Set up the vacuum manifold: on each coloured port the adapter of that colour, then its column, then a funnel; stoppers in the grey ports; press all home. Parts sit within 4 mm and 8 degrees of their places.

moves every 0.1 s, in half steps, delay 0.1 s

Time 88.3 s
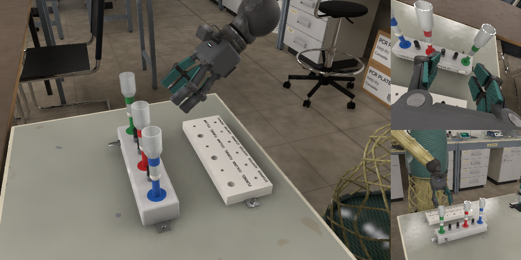C534 R492584412428564475467500595072e556473516

R533464510500500500532
R525472509
R518482505
R508492502
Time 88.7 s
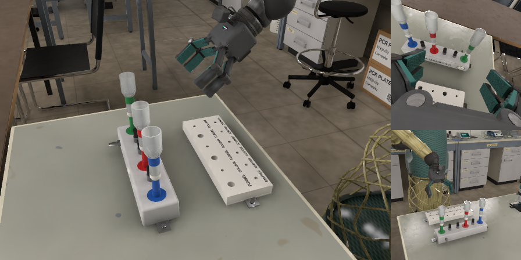C534 R499577414428564475467500594112e561467520

R502498500
hold
hold
hold
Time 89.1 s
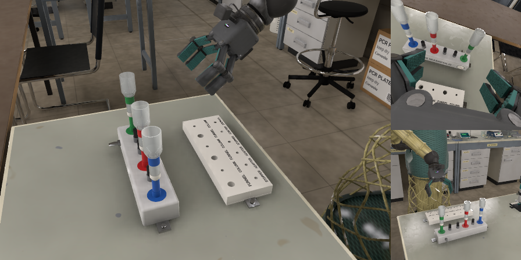C534 R499576414428564475467500594112e562465521

hold
hold
hold
hold
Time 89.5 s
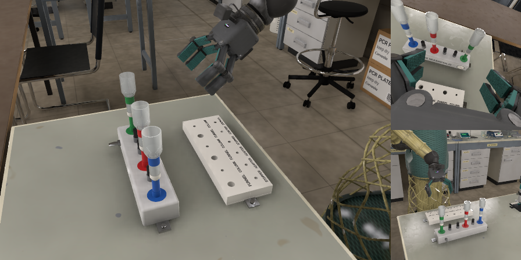C534 R499576414428564475467500594112e562465521

done
